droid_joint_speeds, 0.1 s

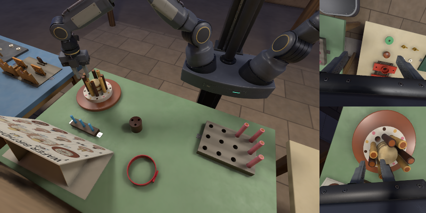R joints 51 38 -10 61 -4 65 -84, 346 -681 149, 0 0 -100, -46 89 0, 32. L joints 17 3 -15 104 -18 64 -25, 331 437 265, 0 0 -100, 0 100 0, 110. Torso joints 579. Base. Camera 813 -168 659, -61 -16 -78, -28 96 3

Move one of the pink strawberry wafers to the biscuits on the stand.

[-0.25, -0.42, -0.04, 0.35, -0.10, 0.11, 0.23, 0.71, 0.00, 0.00, 0.00, 0.00, 0.00, 0.00, 0.00, 0.00, -0.001, 0.000, 0.000, 0.00]
